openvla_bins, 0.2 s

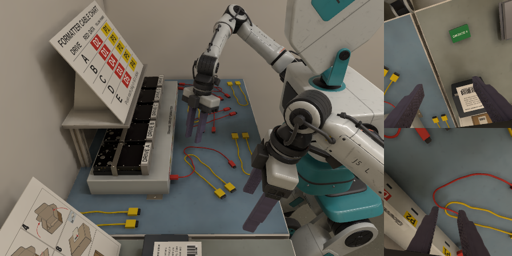R 5 31 1043, -17 89 42, 72 40 -57, 36. L 125 169 633, -24 75 61, -15 59 -79, 90. Base. Camera 722, -1 -80 -60

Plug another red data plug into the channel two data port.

138 103 158 127 85 97 48 128 128 128 128 128 128 179 128 128 128
